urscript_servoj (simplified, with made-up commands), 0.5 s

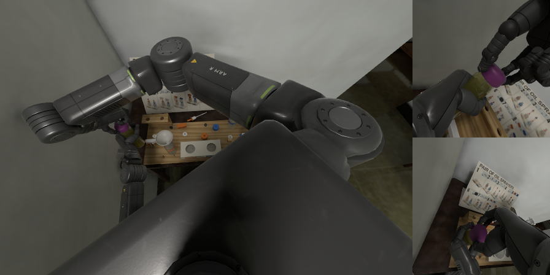R joints 83 -8 -95 78 58 -112 135, 449 70 997, 2 0 -100, 62 -79 1, 39, tips 15 21 124, 24 74 126, 6 74 125, -10 40 63, -21 39 57. L joints -3 8 -27 100 -47 -18 138, 481 36 919, 62 -77 -16, -78 -63 0, 0, tips 15 -39 120, 21 -52 123, 5 -46 121, -11 -48 119, -27 -66 108. Torso joints 382. Base. Head -36 64. Camera 41 -35 1452, 35 -26 -90, -59 -81 0
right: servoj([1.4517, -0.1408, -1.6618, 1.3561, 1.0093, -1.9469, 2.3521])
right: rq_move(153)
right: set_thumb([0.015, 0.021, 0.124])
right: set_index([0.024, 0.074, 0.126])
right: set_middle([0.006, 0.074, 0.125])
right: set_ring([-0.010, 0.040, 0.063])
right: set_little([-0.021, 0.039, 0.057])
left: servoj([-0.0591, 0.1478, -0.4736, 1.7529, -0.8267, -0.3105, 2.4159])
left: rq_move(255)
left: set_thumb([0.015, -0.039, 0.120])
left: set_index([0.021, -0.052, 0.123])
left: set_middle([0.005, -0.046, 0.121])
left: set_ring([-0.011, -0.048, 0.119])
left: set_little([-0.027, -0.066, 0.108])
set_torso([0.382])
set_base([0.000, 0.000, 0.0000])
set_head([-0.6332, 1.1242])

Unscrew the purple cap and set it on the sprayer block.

right: servoj([1.4848, -0.0412, -1.6997, 1.5417, 0.9340, -1.7979, 2.1312])
right: rq_move(192)
right: set_thumb([0.017, 0.052, 0.113])
right: set_index([0.022, 0.055, 0.120])
right: set_middle([0.005, 0.060, 0.120])
right: set_ring([-0.010, 0.040, 0.058])
right: set_little([-0.021, 0.040, 0.053])
left: servoj([-0.0563, 0.1522, -0.4787, 1.7546, -0.8211, -0.3180, 2.4123])
left: set_thumb([0.017, -0.057, 0.114])
left: set_index([0.020, -0.039, 0.118])
left: set_middle([0.005, -0.046, 0.120])
left: set_ring([-0.011, -0.048, 0.120])
left: set_little([-0.026, -0.065, 0.108])
set_base([0.000, 0.000, -0.0002])
set_head([-0.6303, 1.1227])
